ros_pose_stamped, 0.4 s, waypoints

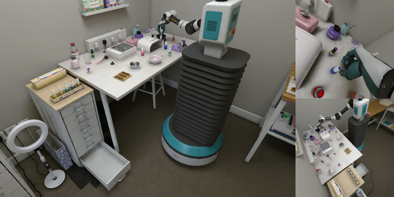R 688 -420 846, 4 -1 -100, 98 -18 5, 24, tips 14 27 125, 23 65 125, 7 66 126, -10 40 66, -22 39 60. Base. Camera -351 1149 1456, 48 -62 -62, -79 -61 1
pose: {position: {x: 0.6880, y: -0.4199, z: 0.8461}, orientation: {x: 0.767, y: 0.641, z: 0.015, w: 0.017}}
gripper: {position: 0.0237}
thumb: {thumb_x: 0.0145, thumb_y: 0.0273, thumb_z: 0.1245}
index: {index_x: 0.0234, index_y: 0.0655, index_z: 0.1254}
middle: {middle_x: 0.0067, middle_y: 0.0664, middle_z: 0.1255}
ring: {ring_x: -0.0098, ring_y: 0.0403, ring_z: 0.0659}
little: {little_x: -0.0215, little_y: 0.0390, little_z: 0.0595}
base: {forward: 0.0000, left: 0.0000, turn_left: 0.000}

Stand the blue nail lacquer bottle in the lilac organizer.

pose: {position: {x: 0.6854, y: -0.4177, z: 0.8138}, orientation: {x: 0.767, y: 0.641, z: 0.015, w: 0.017}}
gripper: {position: 0.0238}
thumb: {thumb_x: 0.0145, thumb_y: 0.0267, thumb_z: 0.1247}
index: {index_x: 0.0233, index_y: 0.0654, index_z: 0.1254}
middle: {middle_x: 0.0067, middle_y: 0.0664, middle_z: 0.1256}
ring: {ring_x: -0.0098, ring_y: 0.0403, ring_z: 0.0658}
little: {little_x: -0.0214, little_y: 0.0390, little_z: 0.0589}
base: {forward: -0.0001, left: -0.0001, turn_left: -0.001}
